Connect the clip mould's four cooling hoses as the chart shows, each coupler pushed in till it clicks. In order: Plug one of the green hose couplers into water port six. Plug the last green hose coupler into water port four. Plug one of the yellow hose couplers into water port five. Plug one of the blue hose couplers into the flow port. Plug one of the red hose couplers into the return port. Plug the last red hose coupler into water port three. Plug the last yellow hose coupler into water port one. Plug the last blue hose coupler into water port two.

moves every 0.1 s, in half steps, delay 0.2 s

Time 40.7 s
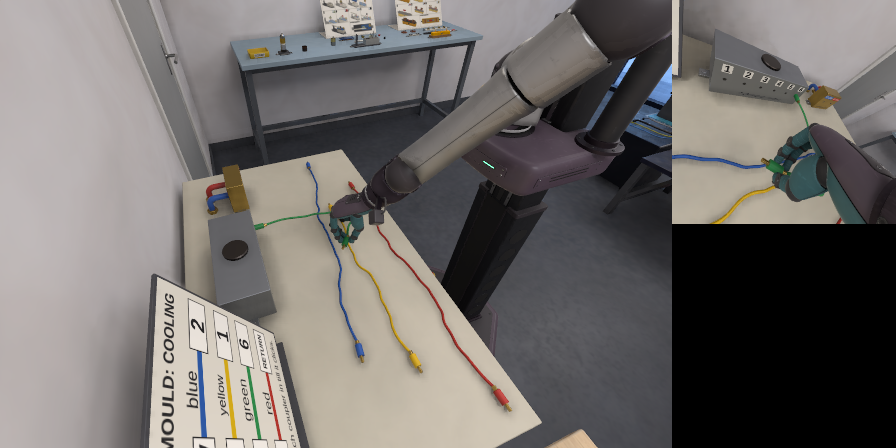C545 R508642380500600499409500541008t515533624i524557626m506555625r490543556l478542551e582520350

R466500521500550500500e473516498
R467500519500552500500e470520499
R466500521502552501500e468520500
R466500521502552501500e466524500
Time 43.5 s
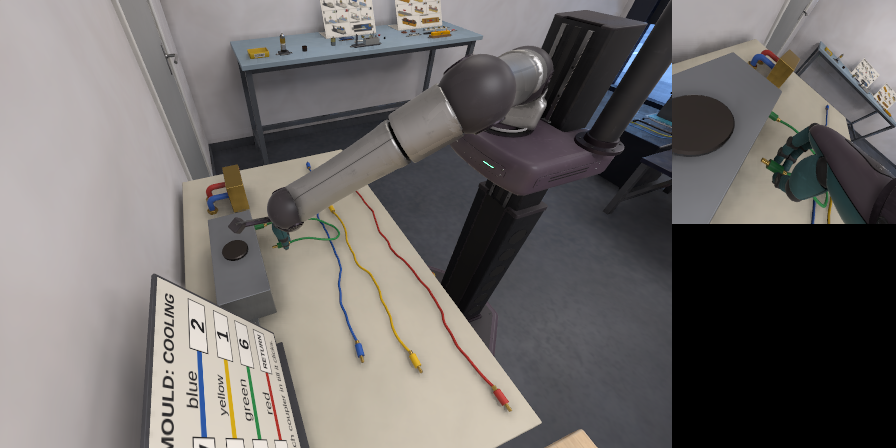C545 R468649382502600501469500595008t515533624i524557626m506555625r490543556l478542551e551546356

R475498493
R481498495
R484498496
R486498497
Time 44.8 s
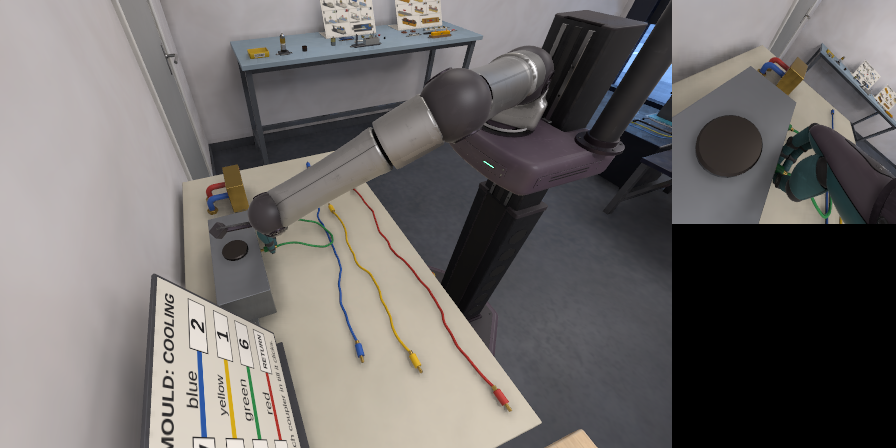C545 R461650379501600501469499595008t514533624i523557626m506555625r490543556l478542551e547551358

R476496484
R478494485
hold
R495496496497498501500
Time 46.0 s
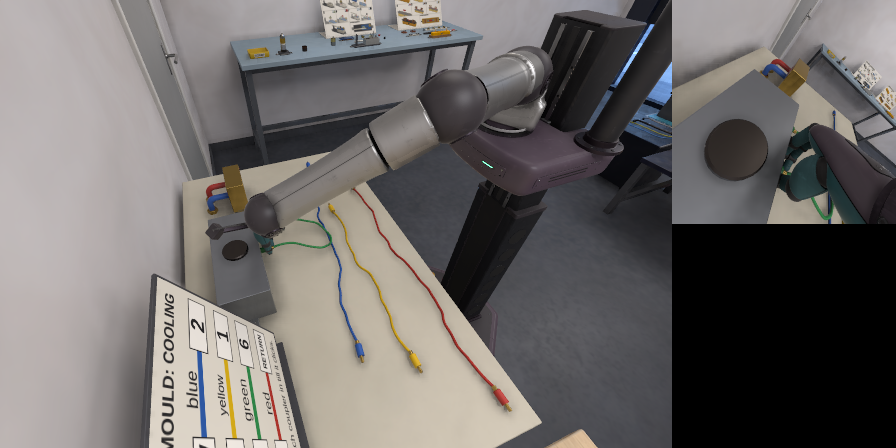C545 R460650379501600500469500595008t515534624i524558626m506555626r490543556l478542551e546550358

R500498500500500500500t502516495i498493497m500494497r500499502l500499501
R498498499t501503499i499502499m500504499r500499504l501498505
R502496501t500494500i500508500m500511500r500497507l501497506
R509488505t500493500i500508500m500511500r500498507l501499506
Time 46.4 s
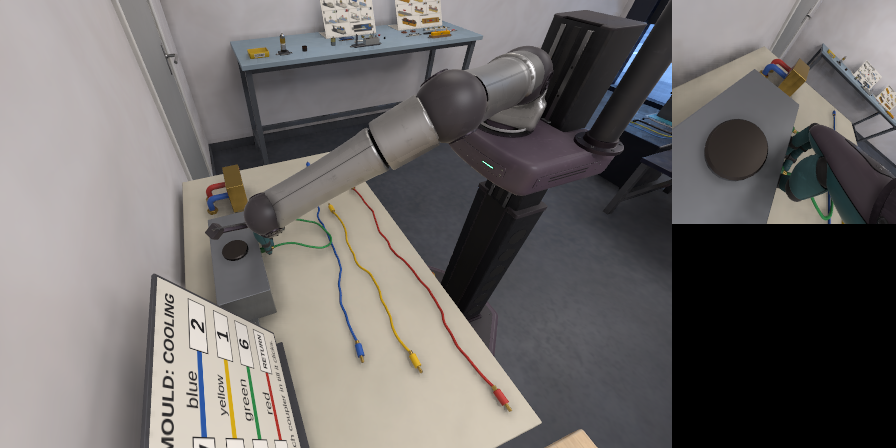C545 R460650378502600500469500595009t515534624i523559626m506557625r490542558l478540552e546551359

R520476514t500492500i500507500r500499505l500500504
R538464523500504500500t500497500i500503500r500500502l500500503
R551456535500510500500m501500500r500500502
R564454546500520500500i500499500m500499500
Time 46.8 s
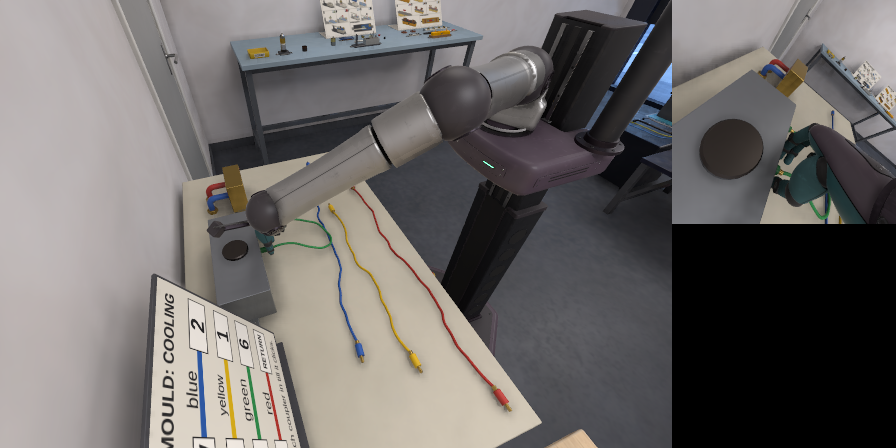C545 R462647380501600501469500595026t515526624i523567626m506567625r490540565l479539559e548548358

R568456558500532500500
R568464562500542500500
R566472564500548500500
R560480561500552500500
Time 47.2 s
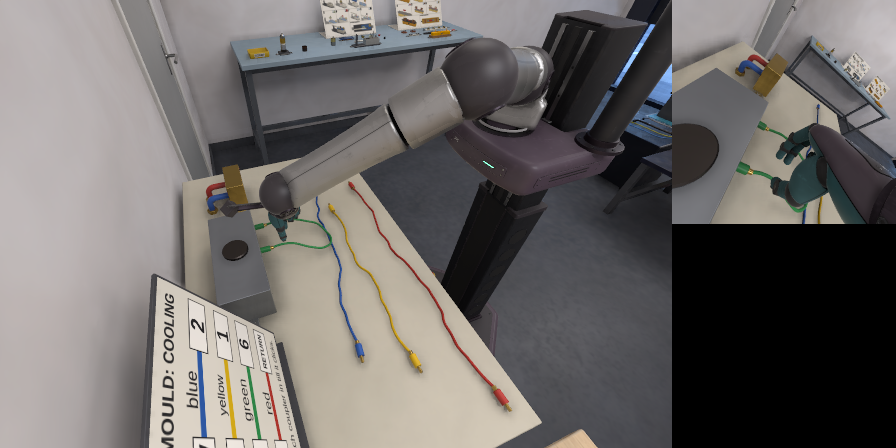C545 R472640387501600500483500598025t515527624i523567626m506567625r490540566l479539560e552539357

R556484560500552500500
R553488559500552500500
R551490558500552500500
R549494557500552500500
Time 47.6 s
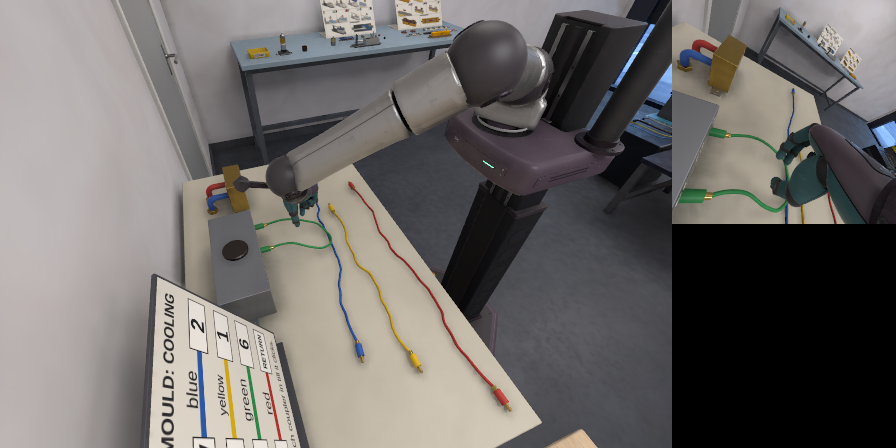C545 R481638396501600500510500600025t515527624i523567626m506567625r490540566l479539560e553536358

R547496556500552500500
R545500556500552500500
R543502555500552500500
R541504554500554500500
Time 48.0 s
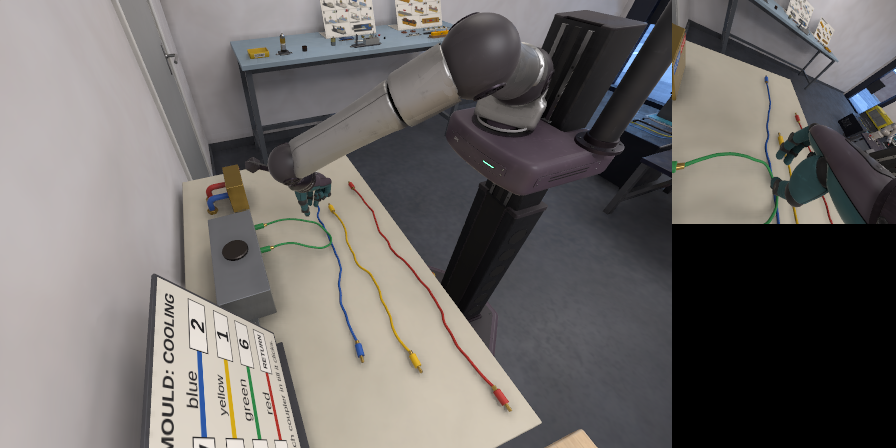C545 R488637404500600500537500593025t515527624i523567626m506567625r490540566l479539560e550534360

R542506552500554500500
R540508552500554500500
R540512552500552500500
R538518551500550500500
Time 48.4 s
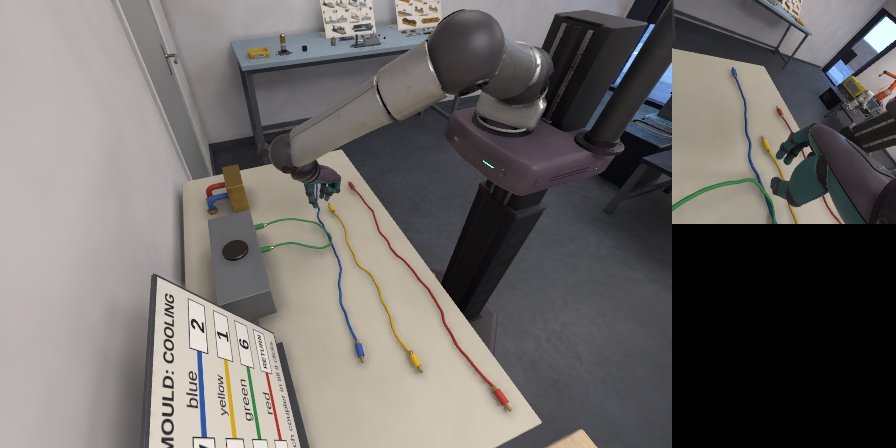C545 R494638412500600500562500579025t515527624i523567626m506567625r490540566l479539560e546535364

R536522546500548500500
R533526543500542500500
R528530534500536500500
R522536528500526500500
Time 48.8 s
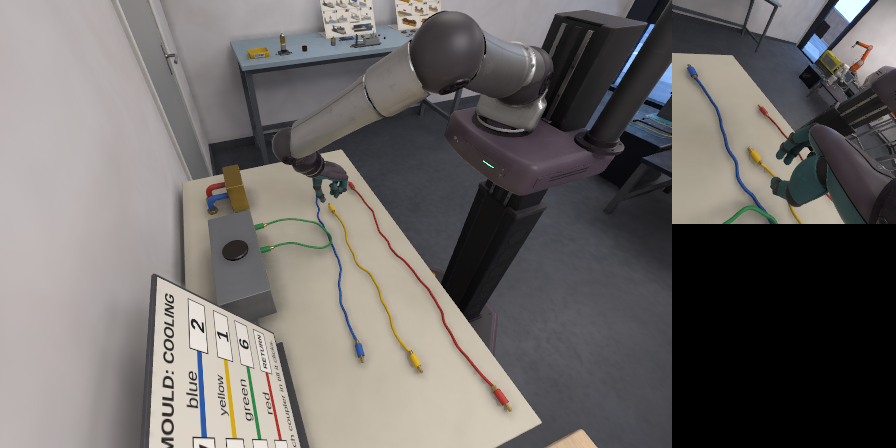C545 R499641419500600500580500560025t515527624i523567626m506567625r490540566l479539560e542536368

R516538521500518500500
R510530512
hold
R503506503500502500500
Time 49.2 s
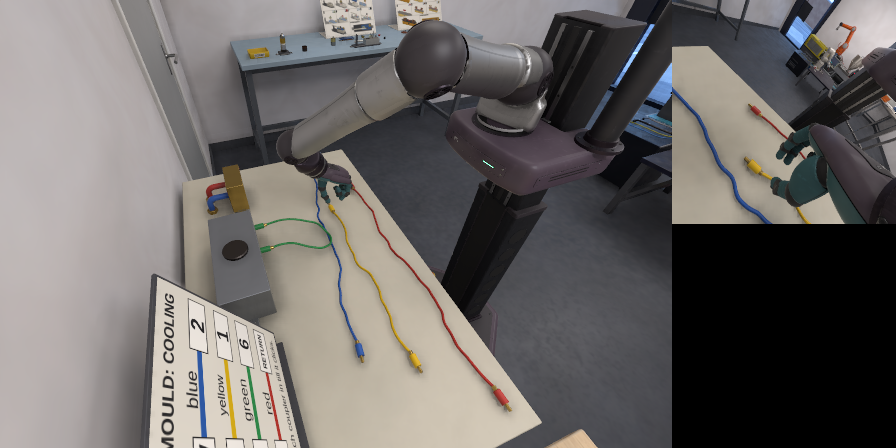C545 R502647423500600500587500550025t515527624i523567626m506567625r490540566l479539560e538540370

hold
R501500503
hold
R500502504
R497512507500506500500
R494526515498512499500
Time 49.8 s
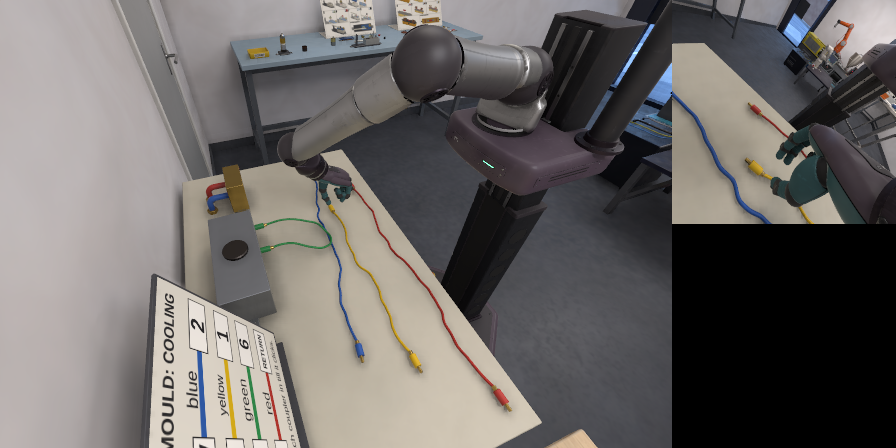C545 R502648423500600500587500549025t515527624i523567626m506567625r490540566l479539560e538540371

R492536516498520499500
R492540516498524499500
R495544513500522500500
R496546511500516500500
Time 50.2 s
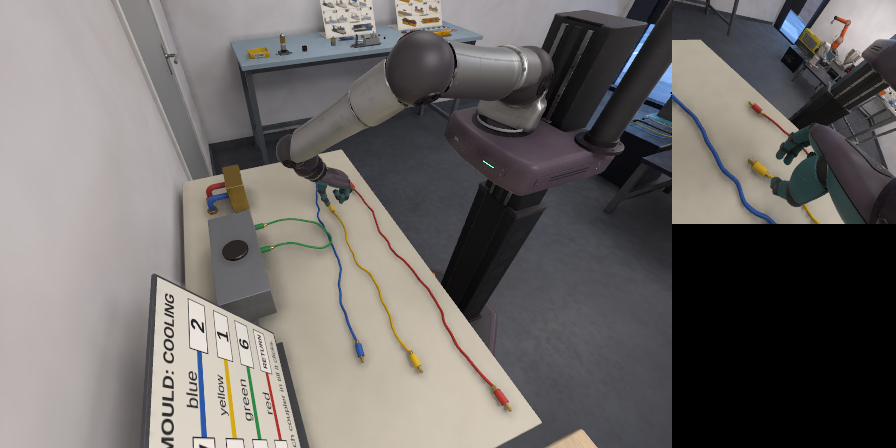C545 R501651425500600500590500543025t515527624i523567626m506567625r490540566l479539560e534544374

R499544508500510500500
R500536506
R501524503
hold
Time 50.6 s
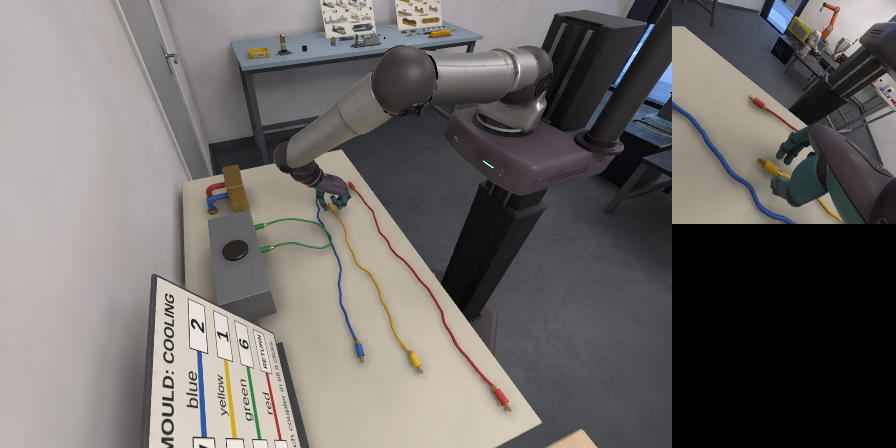C545 R501658426501600500594499535025t515527624i523567626m506567625r490540566l479539560e531550377

hold
hold
Rt500504500i500494500m500495500
hold
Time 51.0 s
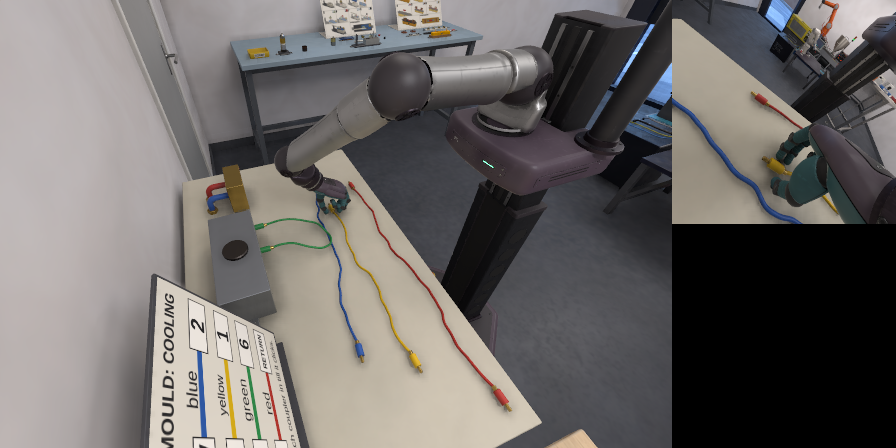C545 R500660426500600500594500535025t515527624i523567626m506567625r490540566l479539560e530551377

Rt500505500i500494500m500495500
Rt500504500i500493500m500495500
Rt500504500i500493500m500495500
Rt500504500i500493499m500494500
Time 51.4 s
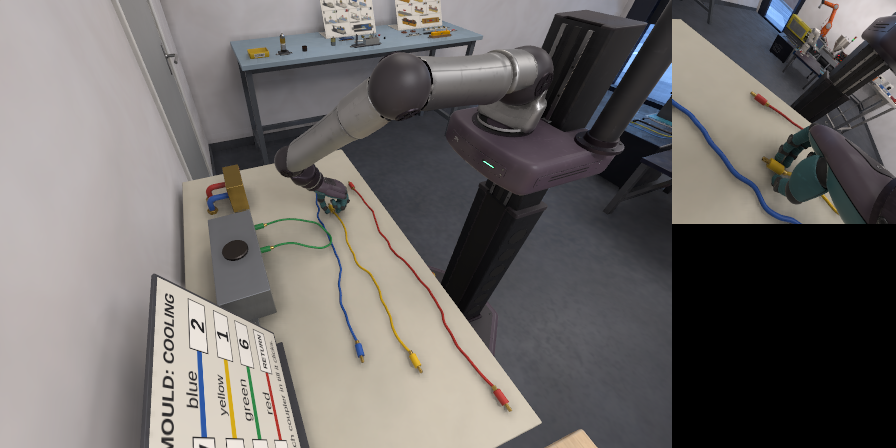C545 R501660426500600500594499535014t515531624i524561626m506560626r490540566l479539560e530551377

Rt500499500i500497499m500494500
Rt500502500i499496499m500499500
Rt501511497i498492497m500496497r500500499l500501499
Rt502519494i498488496m499493495r500500497l501500497
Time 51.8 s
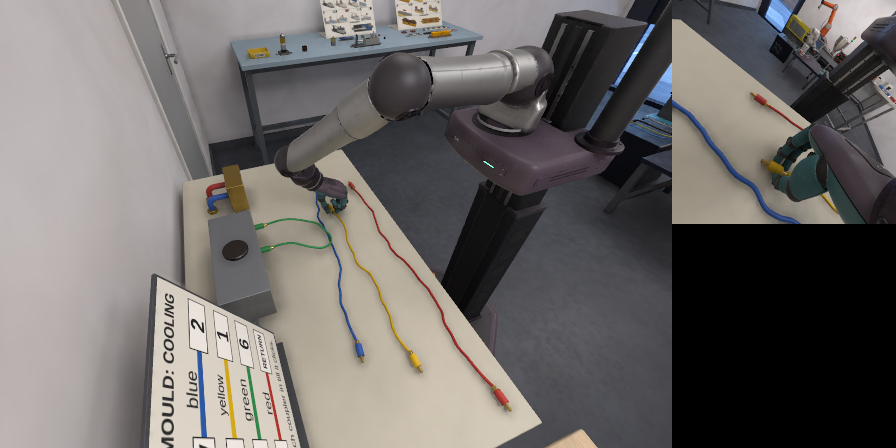C545 R501660426501600500594499535010t515531625i524558626m506555626r490540566l479539560e530551377

R500500500t503524492i497486495m499490495l501500497
R500488500r500500497l501500497
R499470497r500500497l501500497
R495448492500496500500t503523491m500490495r500500497
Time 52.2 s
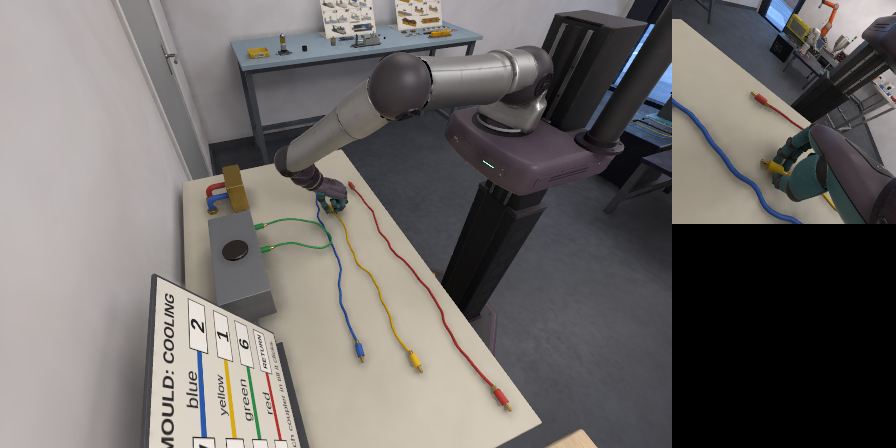C545 R500660426500600500594500535008t514533625i524556626m506555625r490540563l479539557e530551377

R490434486500490500500i498486495r500500497l500500498
R484434479500480500500
R480442473500468500500r500501497l500501498
R481454471500458500500e533476463
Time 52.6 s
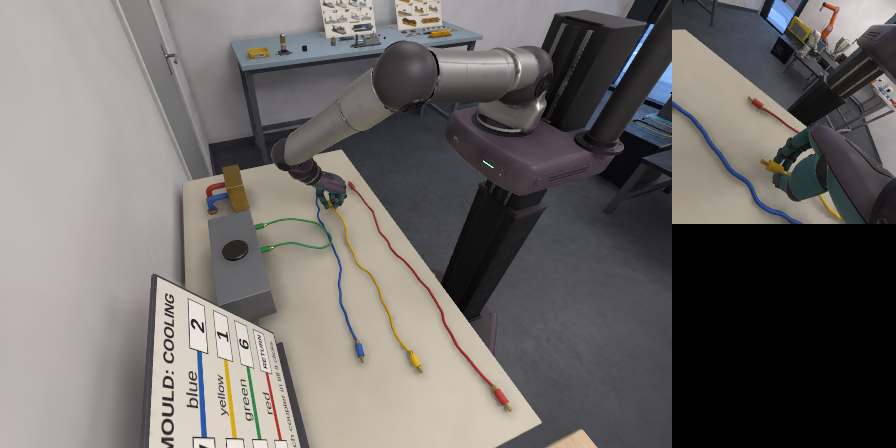C545 R499652424500600500592500539007t514533624i525556626m507555625r491540560l479539554e533545375

R480462469500452500500e537482459
R482472469500450500500m499489495r499501499l500501499
R481478471500448500500
R485482473500448500500
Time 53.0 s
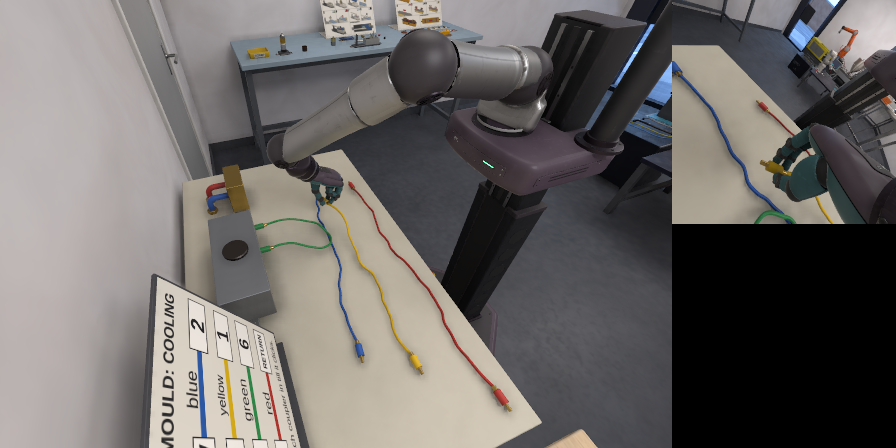C545 R496646419500600500581500559007t514533624i525556626m507556626r490541557l479540552e538541370

R485486473500448500500t503523492i496486495r500501499l500501499
R487490473500448500500
R488492474500448500500
R488494474500448500500
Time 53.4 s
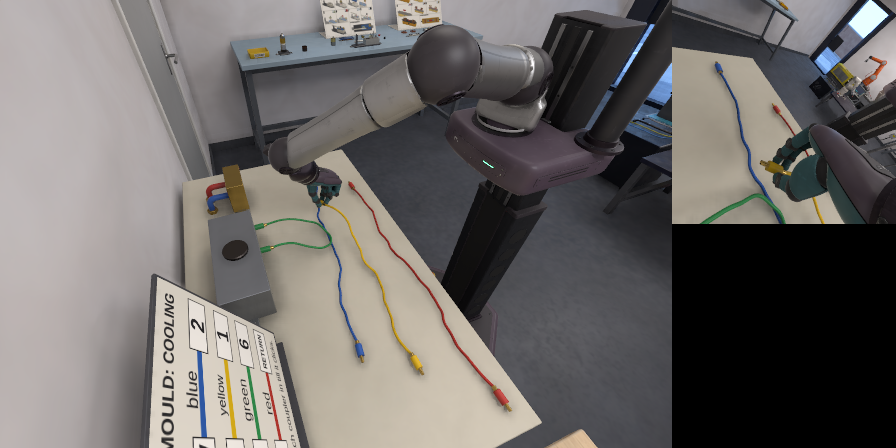C545 R493643415500600500562500579007t514533624i525556627m507555626r490542556l478542551e544539365

R488494474500448500500
R490496477500448500500
R490496477500448500500
R490498477500448500500
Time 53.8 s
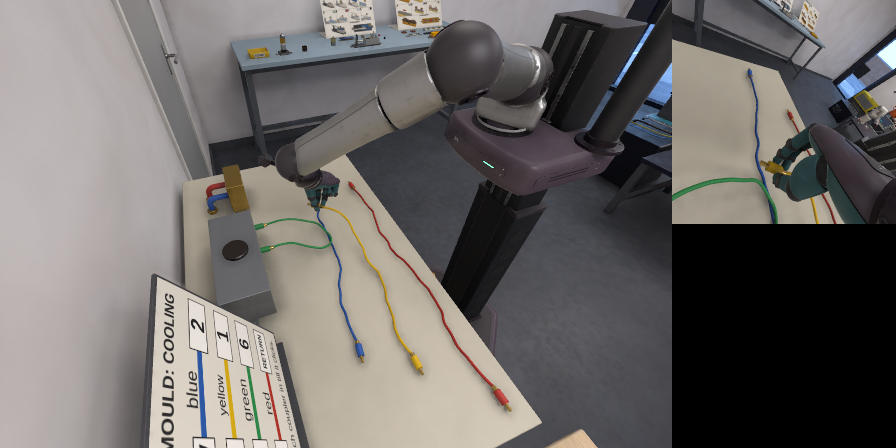C545 R491642411501600500537500593007t514533625i525556627m507555626r490542556l478542551e549537360

R490498477499448502500
R490500475499448502500
R492502476499448502500
R491502477500450500500
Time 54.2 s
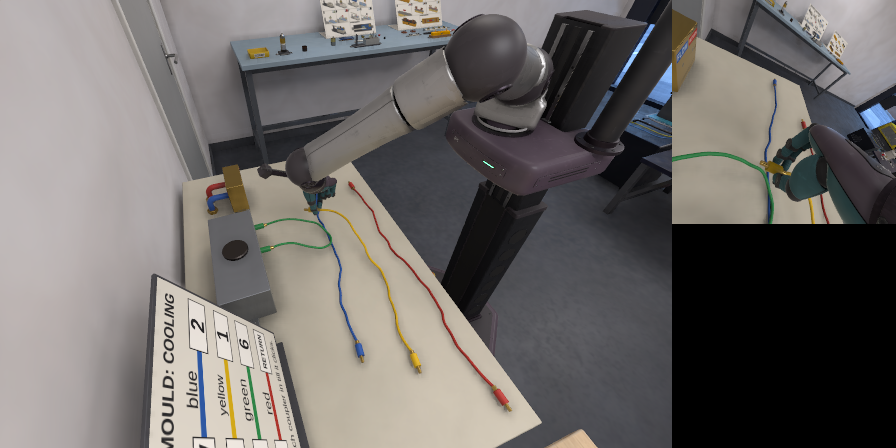C545 R489642407500600500511500599007t514533625i525556627m507555626r490542556l478542551e554534357

R491504477500452500500
R490504481500458500500
R492506482500464500500
R489508485500472500500
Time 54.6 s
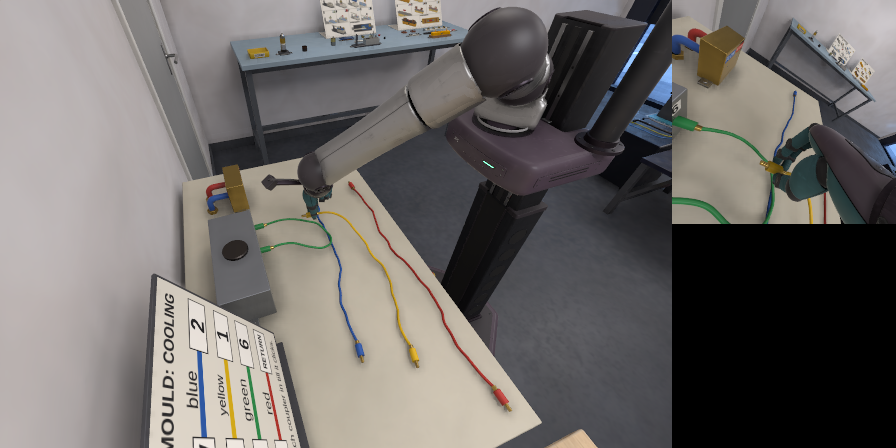C545 R488643403500600500485500599007t514533625i525556627m507555626r490542556l478542551e557532356

R487510484500480500500
R487508489
hold
hold
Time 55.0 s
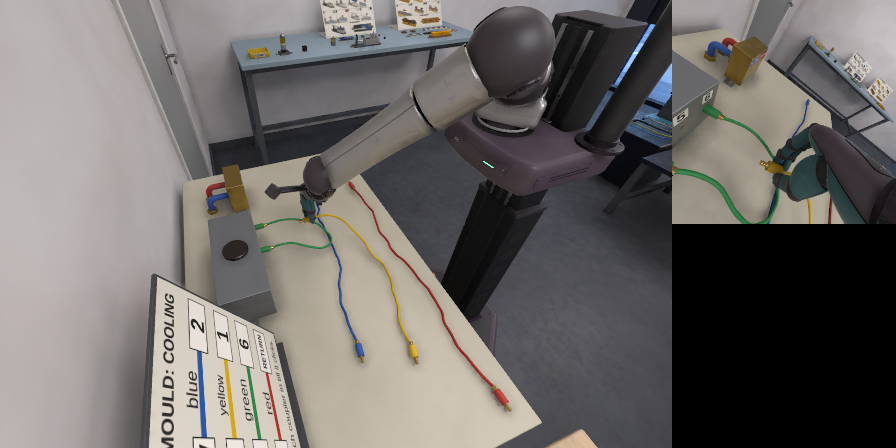C545 R486644400501600500472500596007t514533625i525556627m507555626r490542556l478542551e558533355

hold
hold
R488500498
R473502492500504500500
R456508487500506500500
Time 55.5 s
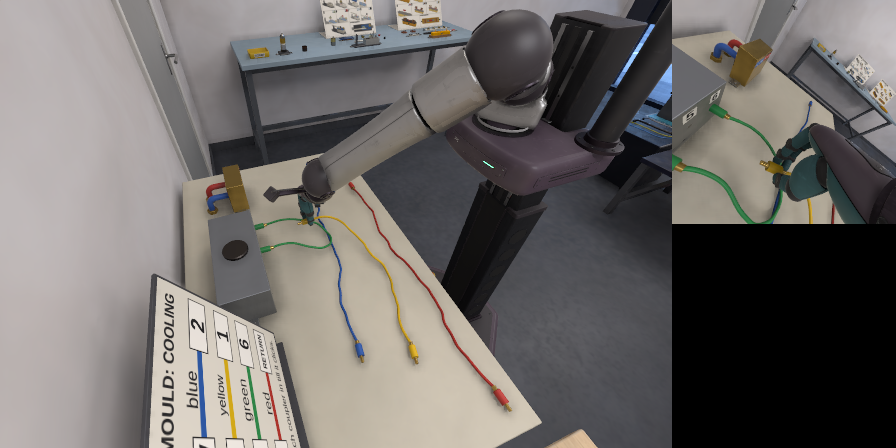C545 R485645400500600500471500596007t514533625i525556627m507555626r490542556l478542551e558533355

R443514482498510499500
R432518481498510499500
R428520477498510499500
R429518477
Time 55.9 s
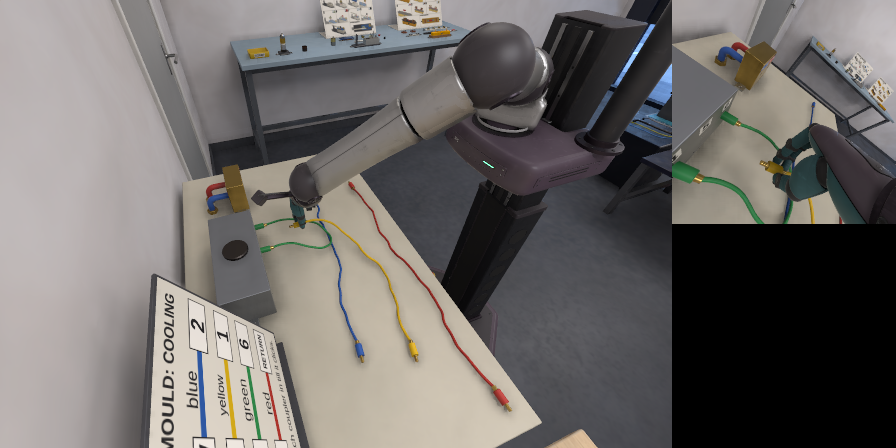C545 R477647397501600500475500597007t514533625i525556627m507555626r490542556l478542551e553538356

R436514478
R445508481
R454504485
R461500489
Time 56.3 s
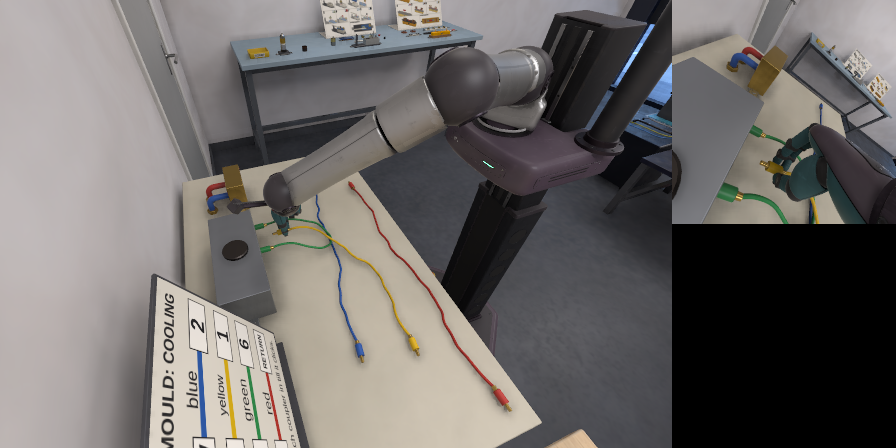C545 R466649393501600500478500598007t514533625i525556627m507555626r490542556l478542551e546545359

R469498490
R475498493
R481498495
R484498496
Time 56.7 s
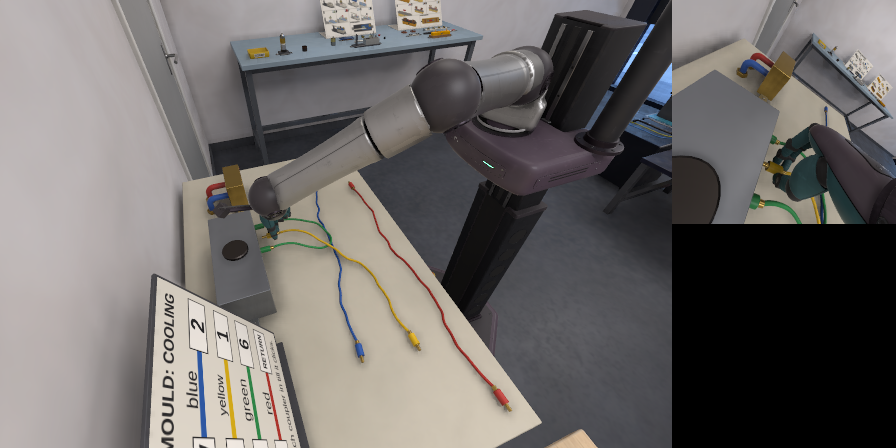C545 R461649391501600500478500598007t514533625i525556627m507555626r490542556l478542551e543549362

R487498495
hold
hold
R497498501
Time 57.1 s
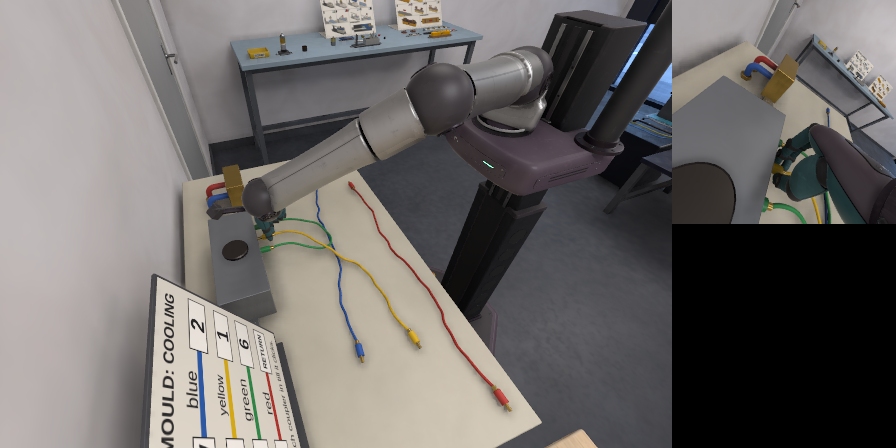C545 R459649390501600500478500598007t514533625i525556627m507555626r490542556l478542551e542550363

hold
hold
hold
R493498497499498502500
R484498492
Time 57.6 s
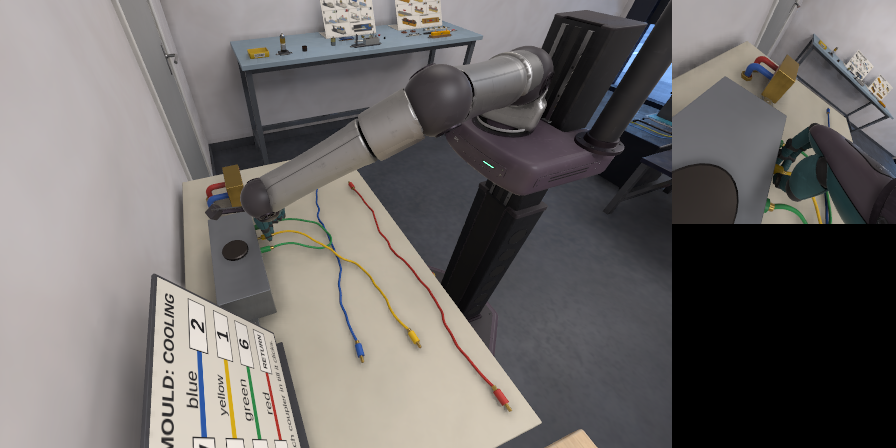C545 R458649390501600500478500598007t514533625i525556627m507555626r490542556l478542551e542550363

R479496488500498504500
R476496484
R478496485
R476496484
hold
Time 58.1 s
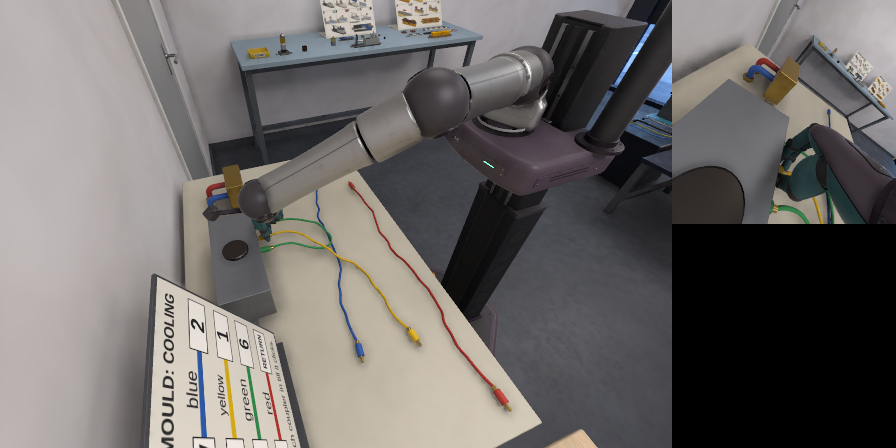C545 R457649390501600501478499598007t512534624i525556627m507556626r490542556l478542551e541552363

R482496487
R490496492
R500498500497498501500
R505498504
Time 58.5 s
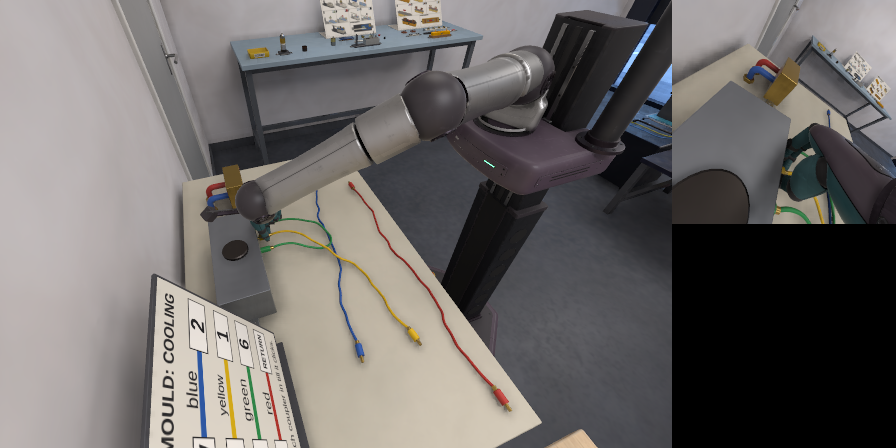C545 R456649390501600501479499598007t511534624i524555627m507557626r490542556l478542551e540553364

R509498505496500499500
R509498505
hold
hold
